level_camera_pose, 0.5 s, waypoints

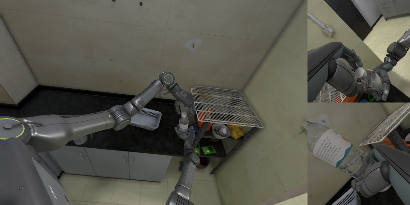R 257 797 621, -61 15 78, 77 -13 63, 8, tips 19 37 146, 26 63 148, 5 62 147, -14 59 145, -33 106 130. L 246 610 579, 20 98 1, -87 17 45, 42, tips 18 -25 147, 28 -85 149, 7 -86 149, -11 -48 79, -25 -46 71. Camera 1038, 7 68 73, 99 -10 0
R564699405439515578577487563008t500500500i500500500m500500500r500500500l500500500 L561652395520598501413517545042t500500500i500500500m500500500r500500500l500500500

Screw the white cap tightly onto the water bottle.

R564699405439516578577487563000t502510498i499493498 L562652394520598500418517445042
